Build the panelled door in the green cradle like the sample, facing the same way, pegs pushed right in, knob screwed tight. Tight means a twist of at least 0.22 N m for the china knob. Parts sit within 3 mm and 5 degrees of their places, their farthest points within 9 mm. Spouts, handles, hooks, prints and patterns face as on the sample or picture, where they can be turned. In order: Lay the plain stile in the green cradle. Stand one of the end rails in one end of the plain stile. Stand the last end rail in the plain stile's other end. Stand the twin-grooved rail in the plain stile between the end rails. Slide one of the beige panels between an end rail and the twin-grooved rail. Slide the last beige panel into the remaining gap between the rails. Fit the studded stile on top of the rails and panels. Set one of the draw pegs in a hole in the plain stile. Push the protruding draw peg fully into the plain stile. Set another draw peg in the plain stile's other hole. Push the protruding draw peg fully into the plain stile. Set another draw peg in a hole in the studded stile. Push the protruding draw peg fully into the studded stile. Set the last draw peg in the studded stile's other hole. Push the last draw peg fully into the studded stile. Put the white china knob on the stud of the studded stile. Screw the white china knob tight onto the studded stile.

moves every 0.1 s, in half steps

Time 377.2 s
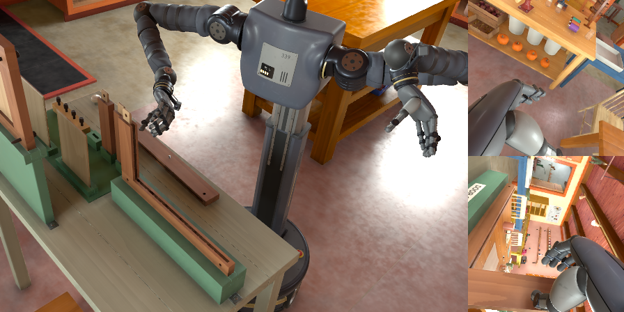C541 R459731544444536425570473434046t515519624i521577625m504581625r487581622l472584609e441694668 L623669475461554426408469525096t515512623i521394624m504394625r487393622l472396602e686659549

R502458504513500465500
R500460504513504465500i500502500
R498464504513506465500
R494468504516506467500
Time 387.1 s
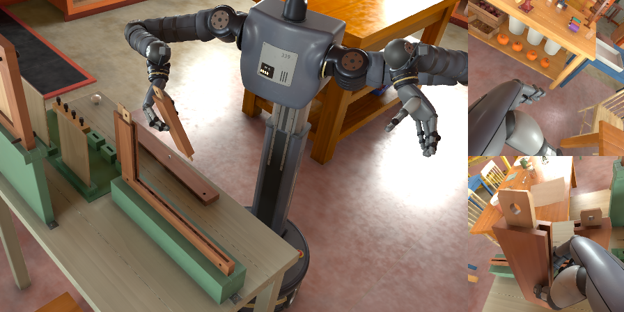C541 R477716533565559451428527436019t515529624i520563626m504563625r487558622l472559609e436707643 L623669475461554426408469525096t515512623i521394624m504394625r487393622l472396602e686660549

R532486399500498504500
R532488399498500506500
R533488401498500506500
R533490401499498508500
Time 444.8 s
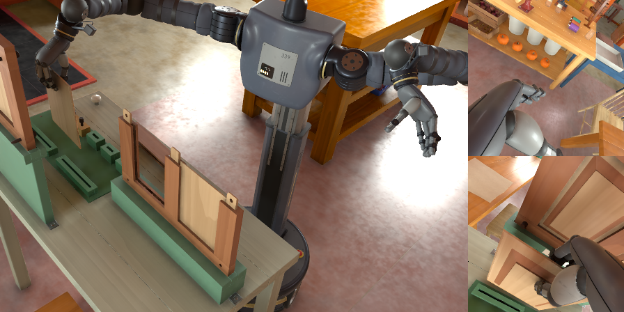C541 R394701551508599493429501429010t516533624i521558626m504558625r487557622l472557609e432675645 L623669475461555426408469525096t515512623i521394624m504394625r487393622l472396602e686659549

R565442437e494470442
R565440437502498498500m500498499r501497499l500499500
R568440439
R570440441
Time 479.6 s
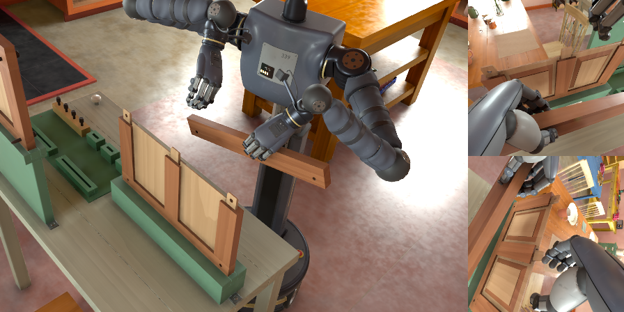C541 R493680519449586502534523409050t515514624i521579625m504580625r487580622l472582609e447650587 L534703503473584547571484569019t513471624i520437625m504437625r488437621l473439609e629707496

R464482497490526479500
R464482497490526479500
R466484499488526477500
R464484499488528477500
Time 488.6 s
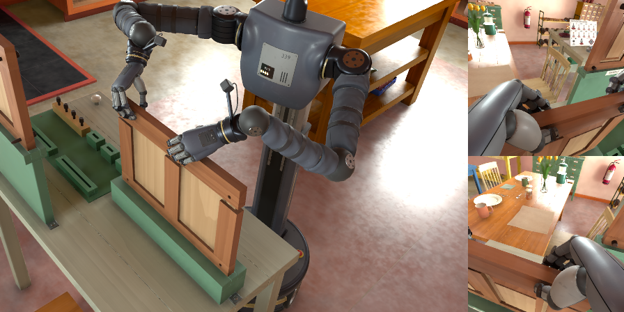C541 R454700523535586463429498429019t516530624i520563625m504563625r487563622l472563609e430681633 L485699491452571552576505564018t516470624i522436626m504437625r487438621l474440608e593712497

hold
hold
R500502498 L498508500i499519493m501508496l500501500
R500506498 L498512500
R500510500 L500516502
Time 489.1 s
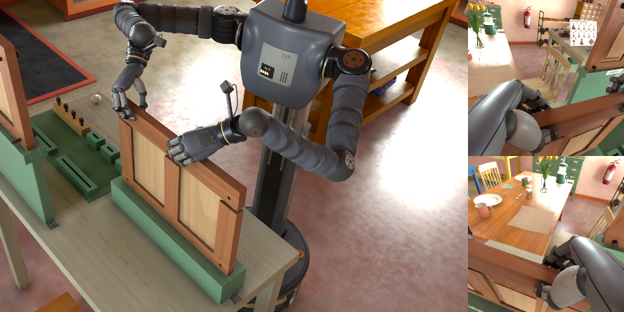C541 R454701523535586463429498429019t516530624i520563625m504563625r487563622l472563609e430681633 L485700491452571552576505564018t516470624i522436626m504437625r487438621l474440608e593712497

R500512500 L500518502
R498512498 L498520500
R498512498t503533486l501497499 L498520500
R498514500 L498520502
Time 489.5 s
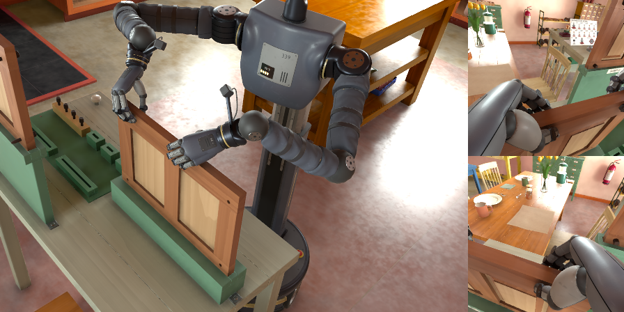C541 R454703522534586462429497429019t516530624i520563625m504563625r487563621l473563609e430682633 L485703491451570552576505564018t516470624i522436626m505437624r487438621l474440608e593714498

R500516500 L498524502500500500500
L496526500
R496516496 Lt500469487l499502500
R496514494 L494520498
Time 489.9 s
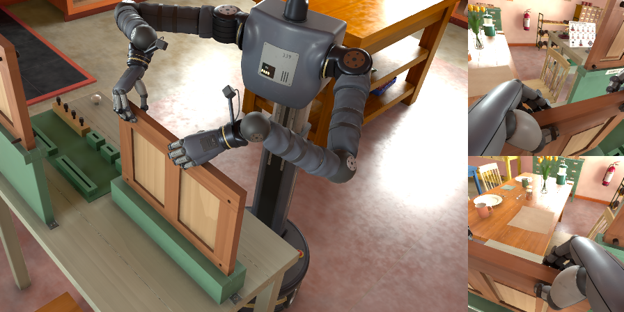C541 R455703523534586462430496429019t516530624i521563625m504563625r487563621l473563609e430682634 L485703492450570552576507564018t517469624i523435626m505437624r487438621l474440609e594715498

R496510494 L494514498
R496506496 L494508498t502467485m500508497r500504499l499501500
R498504496 L494504498
L496504500
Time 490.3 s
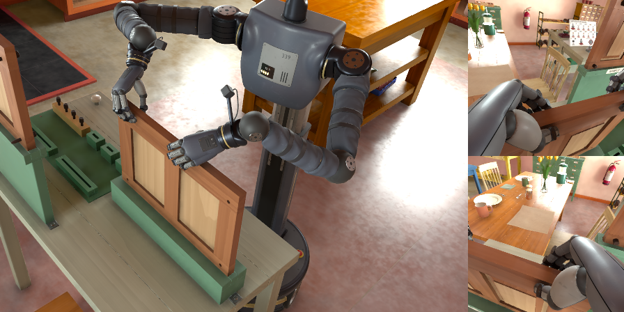C541 R454703523534586462429497429019t516530624i521563625m504563625r487563621l473563609e430682633 L485703491451570552576506564018t517469624i522435626m505437624r487438622l473440609e593714498

hold
hold
R500500500500500500500t502533486l500498500 L498504500
hold
Lr501505498l501502500
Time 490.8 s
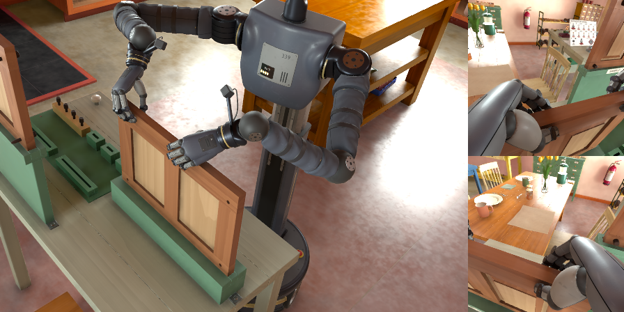C541 R454703523534586462430497429019t515530624i520563625m504563625r487563621l472563609e430682633 L485703491451570552576506564018t517469624i522435626m505436625r487438622l473440609e594714498

hold
Rt501521493i500490497m500494498r501497499
Rt500504500i500498500m500499500r500499500l500499500
Rt500499500i500501500m500501500r500501500l500501500
Rt500498500i500503500m500503500r500503500l500503500
Rt500497499i500504499m500504499r500504500l500504500
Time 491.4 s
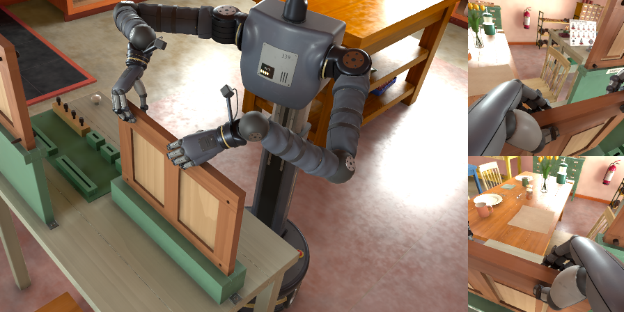C541 R454703523534586462430497429022t515527625i521565626m503565626r487564622l472563609e430682633 L485703491451570552576506564018t517469624i522436626m505436625r488438621l474440609e594714498

Rt500495500i500506500m500506500r500506500l500509500
Rt500487500i500513500m500513500r500512500l500513500
Rm501512500r500512500l500513500
Rr500509500l500510500
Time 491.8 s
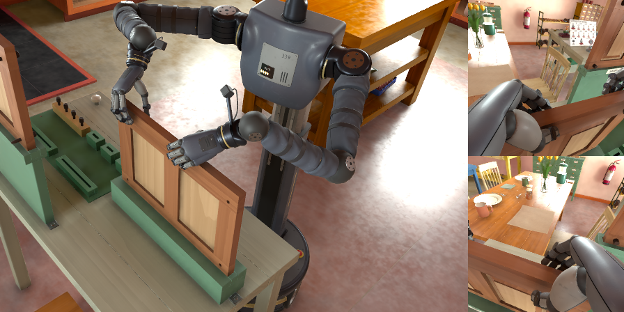C541 R454703523534586462430497429046t515516624i521577625m504577625r487576622l472577610e430682633 L485703491451570552576506564018t517469624i522436626m505436625r488438621l474440609e593714498

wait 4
Lr500504499
hold
hold
hold
R498498498
R498492498
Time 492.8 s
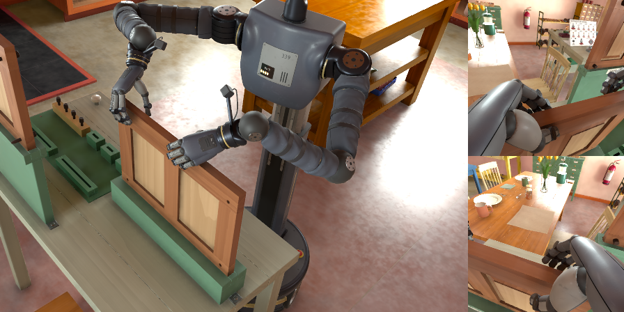C541 R454703523534586462429497429051t515514624i521579625m504580625r487580622l472582610e430682633 L485703491451570552576506564018t517469624i522435626m505436625r487438622l474440609e593714498

R500480500
R500468502
R500458502
R500454500
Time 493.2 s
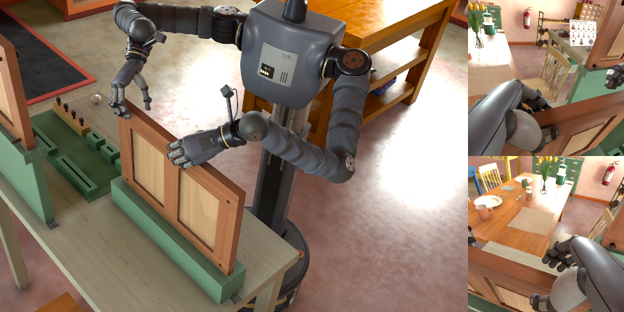C541 R454698523534586462429497429051t515514624i521579625m504580625r487580622l472582610e430680632 L485703491451570552576506564018t517469624i522435626m505436625r487438622l474440609e593714498

R502460500
R500472500
R498486500
R498496500
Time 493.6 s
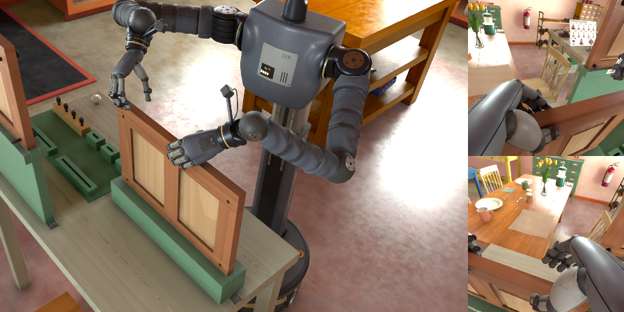C541 R454690523534586462429497429051t515514624i521579625m504580625r487580622l472582610e430679630 L485703491451570552576506564018t517469624i522435626m505436625r487438622l474440609e593714498

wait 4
R498502500
hold
hold
Ll501502499
hold
hold
Rt500498500i501503500m500501500
Rt500491501i501511502m500506501r501491498l501497500
Rt500482500i502516501m501515501r501472483l504477495
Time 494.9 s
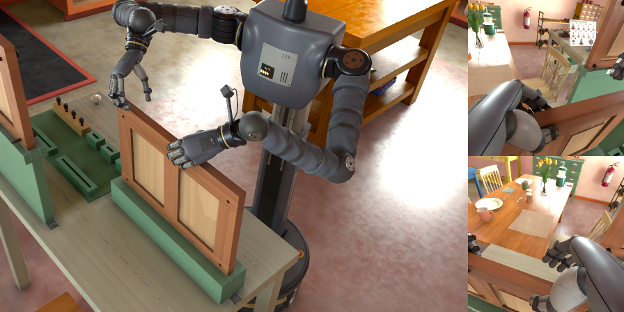C541 R454690523534586462429497429058t515511625i521584626m504582626r487578621l472582610e430679631 L485703491451570552576506564018t517469624i522435626m505437625r487438622l474440609e593714498

Rt500479499i502520499m502522500r502461459l507458475
Rt500483498m502519499r502472454l505463458
Ri501509498r501490468l502483459
Rt500497499l500497478
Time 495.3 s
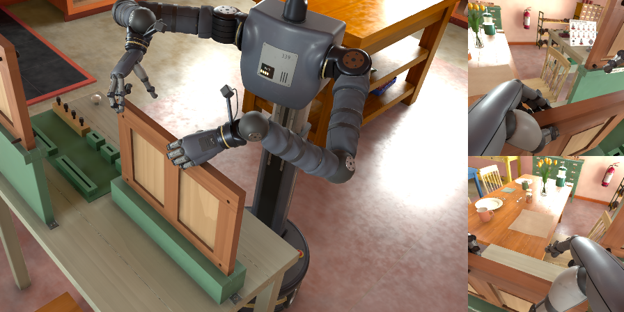C541 R454690523534586462429497429096t515489623i523604625m506604626r489540576l479538576e430679631 L485703491451570552576506564018t517469624i522435626m505437625r487438622l474440609e593714498

Rr501500497
Rt500502501i500496501m500498500r501500496l501501496
R489496509504502502500t500510501i500487501m500489500
R476492522506506502500t500516501i500486501m500488500
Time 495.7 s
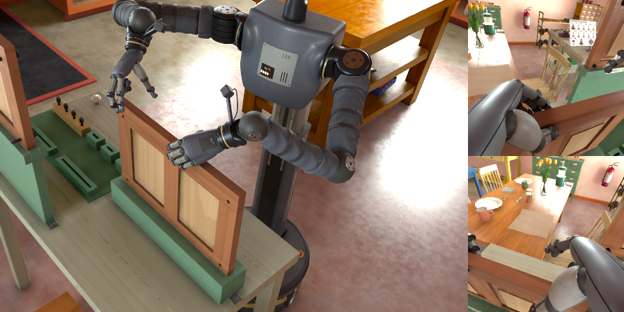C541 R453690523534587463429498430096t515490624i523599626m506602625r490540567l479539560e430678631 L485703491451570552576506564018t517469624i522435626m505437625r487438622l474440609e593714498

R459488537508510503500t500513501i500489500m500488500
R444490550512514505500i500489500m500488500
R432498557517518507500i500489500m500488500
R426508562521520506500t500502498i500489500m500488500
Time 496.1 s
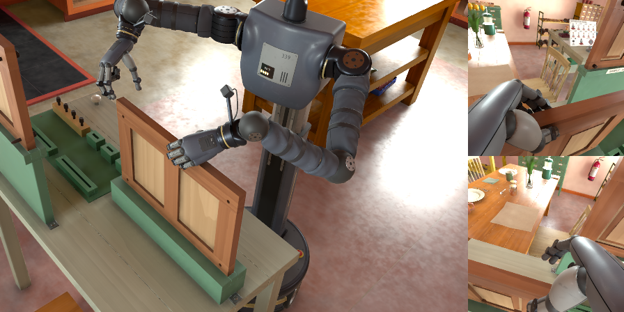C541 R442689533527591468422501437065t515504625i523583626m506585625r491540567l479539560e430677637 L485703491451570552576506564018t517469624i522435626m505437625r487438622l474440609e593714498

R426526560521520508500t500507499i500489500m500488500
R430542557521520508500t500510500i500495500m500493500
R436560553521520508500t500511500i500495500m500495500
R444570550519518509500t500511500m500497500
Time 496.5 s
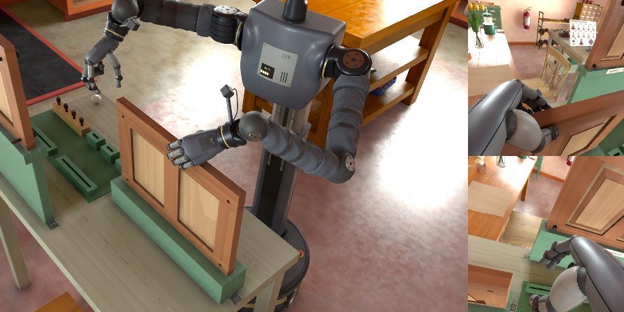C541 R427697546518596478414505449046t515514625i523574626m506574625r491540567l479539560e431678645 L485703491451570552576506564018t517469624i522435626m505437625r487438622l474440609e593714498

R450578550515516507500t500504499i500495499m500496499r500501499
R454580550513514507500i500499500m500499500
R458582549513512507500t500504499i500498499m500498499
R462584551510510505500t501516497i499493498m500493498r499500498l500500498
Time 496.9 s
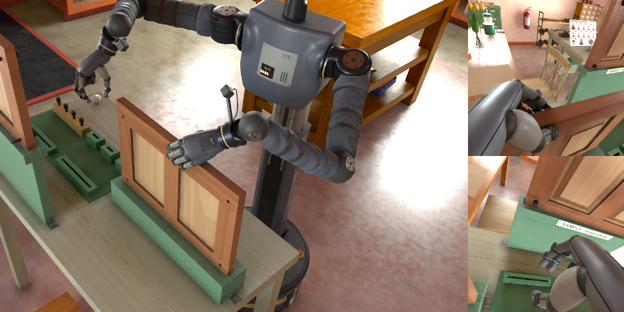C541 R418712556512598485409505458038t515518624i523571625m506572625r491540566l479539560e433681654 L485703491451570552576506564018t517469624i522435626m505437625r487438622l474440609e593714498

R462584553508510505500t500503500i500501500m500501500r499500500l500500501
R462582555508510505500t500498501m500503501r500500501l500500501
R464580559506508506500l500500501
R465580561506506504500
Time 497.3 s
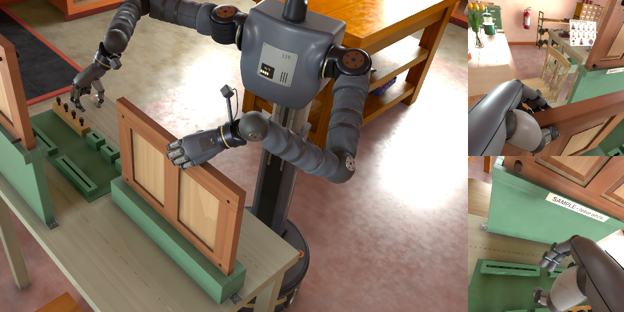C541 R409732569507599492406504466034t515523624i523571625m506572625r490540566l479539560e437682663 L485703491451570552576506564018t517469624i522435626m505437625r487438622l474440609e593714498

R465576565506506504500
R465574567506506504500
R465572571504506504500
R463570573504504504500
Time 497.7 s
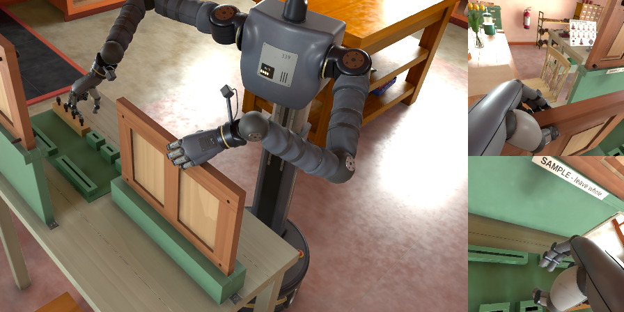C541 R401748583504600496405503470035t515522624i523571625m506572625r490540566l479539560e441680670 L485703491451570552576506564018t517469624i522435626m505437625r487438622l474440609e593714498

R463568573504504504500e516496527
R464564575504504504500e516498525 Le498504500
R464562577502504504500
R462558579502504504500
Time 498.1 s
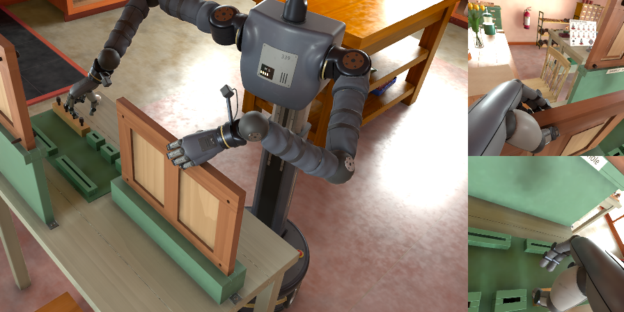C541 R393761600502600498404501473035t515522624i523571625m506572625r490540566l479539560e444679676 L485703491451570552576506564018t517469624i522435626m505437625r487438622l474440609e593714498

R468554575504504502500
R471544564502504502500
R478534548502502502500
R484522531
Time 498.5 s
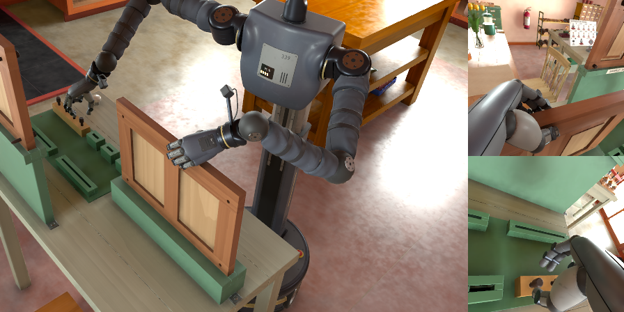C541 R387771614500600500403500475035t515522624i523571625m506572625r490540566l479539560e445678677 L485703491451570552576506564018t517469624i522435626m505437625r487438622l474440609e593714498

R493510515
hold
R500500500
hold
Rt500502500i500498500m500498500
R500506498500502500500t500506500r500500499
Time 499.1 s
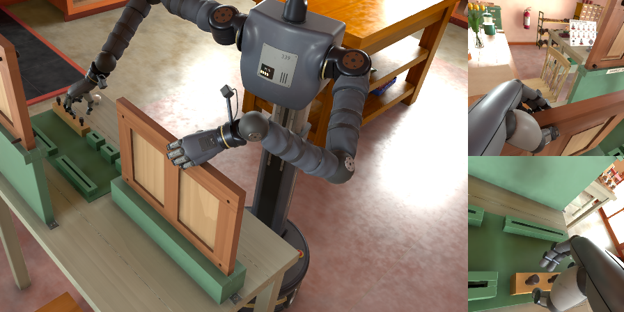C541 R386773616500600500403500475034t515522624i523571625m506572625r490540566l479539560e445677677 L485703491451570552576506564018t517469624i522435626m505437625r487438622l474440609e593714498

R500514498t500501500i500499500m500499500r499500500
R500524498t500507499i500496499m500496499r500500499l500500499
R498530498t500499500i500499500m500499500r500500501l501500500
R498526498t500505499i500498500m500498500r500500499l500500499
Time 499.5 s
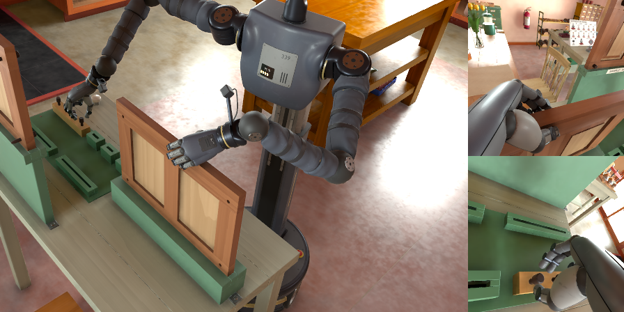C541 R387776615500600500403500476026t515527624i523568625m506569625r490540566l479539559e444679675 L485703491451570552576506564018t517469624i522435626m505437625r487438622l474440609e593714498

R500518500t500497501i500501501m500501501r500500501l500500501 Lt503468486r501505498l500501500
R500510502
R500504500
hold
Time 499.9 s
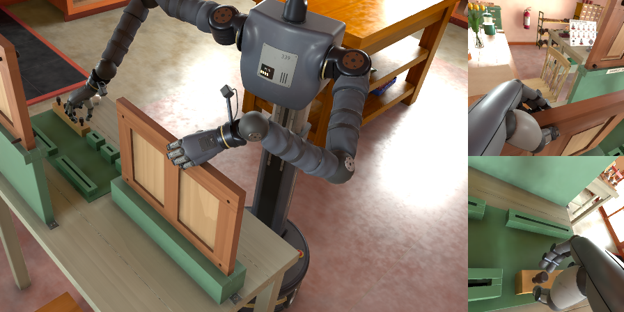C541 R386780615500600500403500476028t515526625i523569626m506569625r490540566l478539560e443680674 L485703491451570552576506564018t518469624i522436626m505437624r488438621l474440609e593714498

Rl500500499
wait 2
Rt500506500i500494500m500495500
hold
Rt500506500i500493500m500494500
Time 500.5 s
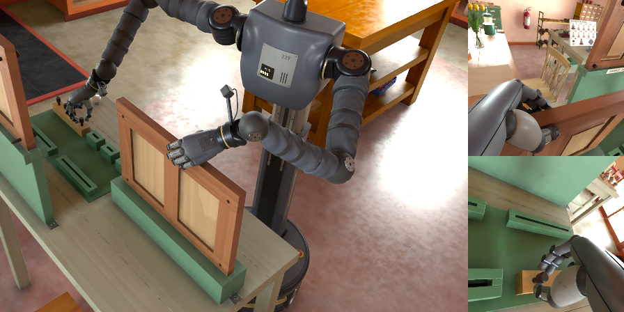C541 R386780615500600500403500476019t515530625i523563626m506565626r490540567l478539559e443680674 L485703491451570552576506564018t518469624i522436626m505437624r488438621l474440609e593714498

Rt500505500i500494500m500494500
Rt500505500i500494500m500494500
Rt500505500i500493500m500494500
Rt500500499m500499499 Lt502468486r500504499l500502499
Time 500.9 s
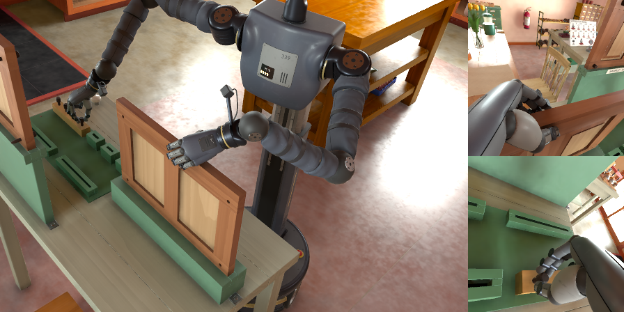C541 R386779615500600500403500476011t515532625i524557627m506559626r490540567l478539559e443680674 L485703491451570552576506564018t518469624i522436626m505437625r488438621l474440609e593714498

Rt500507497i500497498m500497498r500500499
Rt501513496i499497498m500496498r500500497l501500498
hold
Rt501510497i499496498m500495498r500500497l501501497
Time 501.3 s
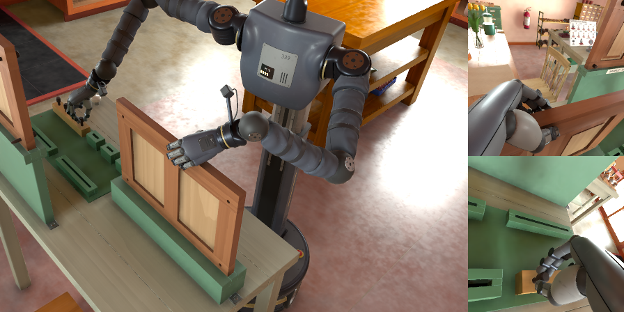C541 R386780615500600500403500476009t515535624i524557626m506560626r490540564l479539557e443680674 L485703491451570552576506564018t517469624i522436626m505437624r487438622l473440609e593714498

Ri499495498r500500497
Rr500500497l501500498
Rt501510497r500500497l500500498
Rr500500497l500500498
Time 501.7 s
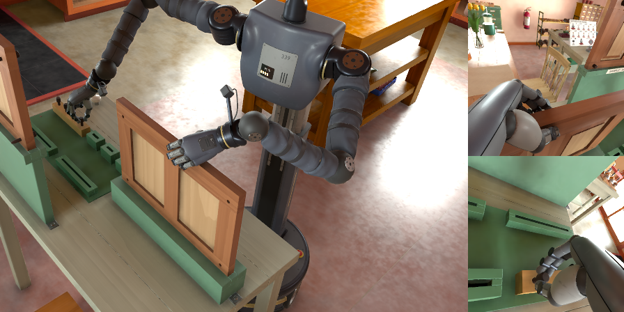C541 R386780615500600500403500476009t515534624i524557625m507560626r490540561l479540555e443680674 L485703491451570552576506564018t517469624i522436626m505437624r487438622l473440609e593714498

R500498500t501511497m499494497l500500498
R500494500i499495498r500501497l500501498
R500486500l500501498
R500478500
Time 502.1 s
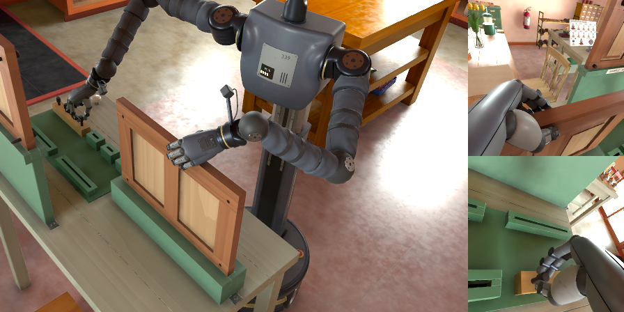C541 R386777615500600500403500476009t515534624i524557625m506559625r490541557l479541552e443679675 L485703491451570552576506564018t517469624i522436626m505437624r487438622l473440609e593714498

R502474498500500502500t501512497r499501499l500501499
R506472494502498506500l500501499
R511472485505494510500
R518472477505488514500t502512496i498494498m500493497r500501499
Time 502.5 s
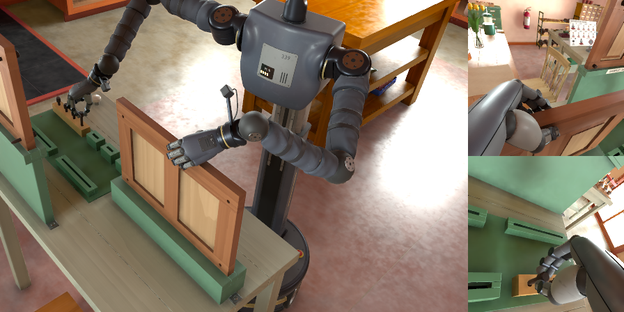C541 R388772613495600503404496473008t515535625i524557625m506560625r490542557l478542551e445678677 L485703491451570552576506564018t517469624i522436626m505437624r487438622l473440609e593714498

R528474468508484519500
R533476461512480525500r500501499
R537480457512478527500
R537482457512478527500 Ll501501500
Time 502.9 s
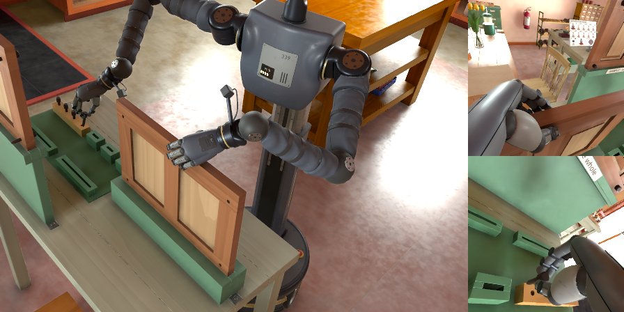C541 R394766605476597508411481458008t516535624i524557625m506559625r490543556l478542551e445678677 L485703491451570552576506564018t517469624i522436626m505437624r487438622l474440609e593714498

R537484459512480527500
R537486461514480529500
R539488461514478529500
R539488463514478527500
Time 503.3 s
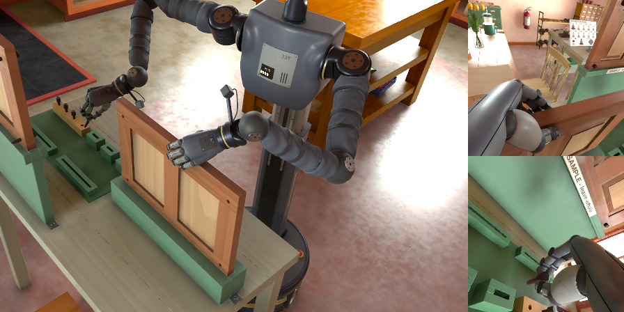C541 R402763597455588512424469443008t516535624i524557625m506559625r490543556l478542551e442681673 L485703491451570552576506564018t517469624i522435626m505437625r487438622l474440609e593714498

R539488465514478527500
R537490465514478527500
R538492467514478527500
R540494469514480527500
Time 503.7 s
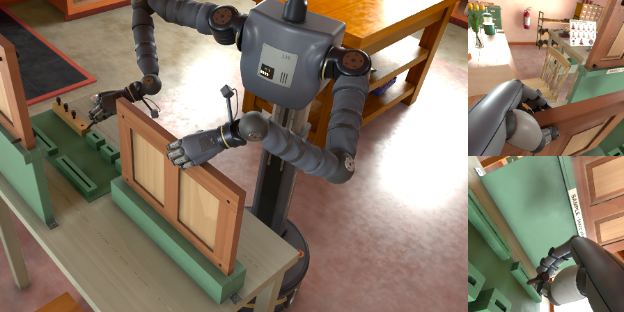C541 R409760590436576512442462428008t516535624i524557625m506559625r490543556l478542551e439685667 L485703491451570552576506564018t517469624i522435626m505437625r487438622l474440609e593714498

R540496469514480527500e481520465
R540496469516478525500
R538496469516478527500
R540502471518478525500t501513496
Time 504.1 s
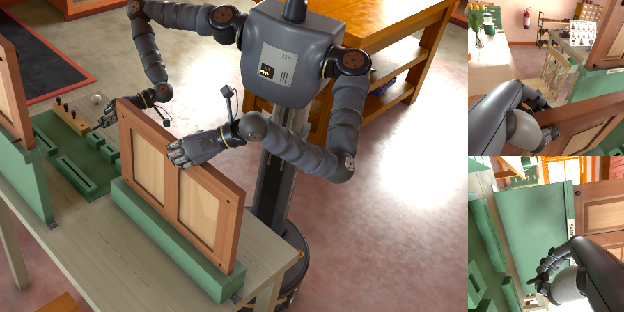C541 R416758584423563509459461417008t516535624i524557625m506559625r490543556l478542551e436690660 L485703491451570552576506564018t517469624i522435626m505437625r487438622l474440609e593714498

R540502471516478525500
R540502473516478525500
R540504475518478525500
R538504475518478525500
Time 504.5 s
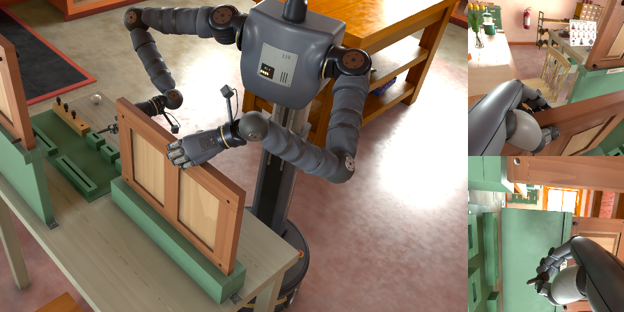C541 R426758577410545501483468407008t516535624i524557625m506559625r490543556l478542551e435695653 L485703491451570552576506564018t517469624i522435626m505437625r487438622l474440609e593714498

R538506475518476525500
R540506475518476525500
R540508475518476523500
R540510477518476521500e498516472
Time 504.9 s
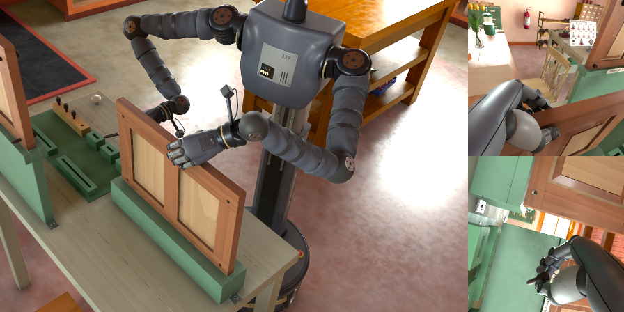C541 R434759571405529490504479402008t516535624i524557625m506559625r490543556l478542551e434700648 L485703491451570552576506564018t517469624i522435626m505437625r487438622l474440609e593714498

R540512477518474521500
R540512475516474521500
R540514477518474521500
R540516477518474521500
